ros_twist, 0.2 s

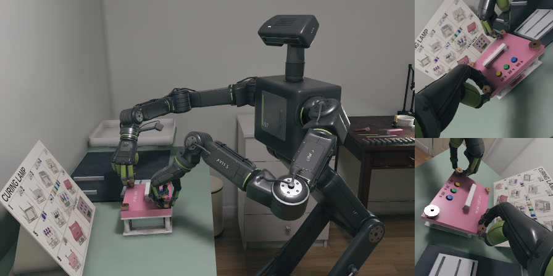R 581 -108 106, 0 1 -100, 47 88 1, 15, tips 15 31 124, 24 60 125, 6 62 126, -10 43 56, -22 42 51. L 512 85 104, 0 0 -100, -88 47 0, 15, tips 16 -31 124, 24 -62 125, 6 -61 125, -10 -43 56, -22 -41 51. Base. Camera 782 1142 661, -34 -89 -31, -93 36 -2

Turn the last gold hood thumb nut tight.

right_twist: {linear: {x: 0.004, y: -0.001, z: 0.000}, angular: {x: -0.04, y: 0.02, z: -0.65}}
right_gripper: {position: 0.000}
right_thumb: {thumb_x: 0.000, thumb_y: 0.000, thumb_z: 0.000}
right_index: {index_x: 0.000, index_y: 0.000, index_z: 0.000}
right_middle: {middle_x: 0.000, middle_y: 0.000, middle_z: 0.000}
right_ring: {ring_x: 0.000, ring_y: 0.000, ring_z: 0.000}
right_little: {little_x: 0.000, little_y: 0.000, little_z: 0.000}
left_twist: {linear: {x: 0.000, y: 0.000, z: 0.000}, angular: {x: 0.00, y: 0.01, z: -0.65}}
left_gripper: {position: 0.000}
left_thumb: {thumb_x: 0.000, thumb_y: 0.000, thumb_z: 0.000}
left_index: {index_x: 0.000, index_y: 0.000, index_z: 0.000}
left_middle: {middle_x: 0.000, middle_y: 0.000, middle_z: 0.000}
left_ring: {ring_x: 0.000, ring_y: 0.000, ring_z: 0.000}
left_little: {little_x: 0.000, little_y: 0.000, little_z: 0.000}
cmd_vel: {linear: {x: 0.000, y: 0.000}, angular: {z: 0.00}}
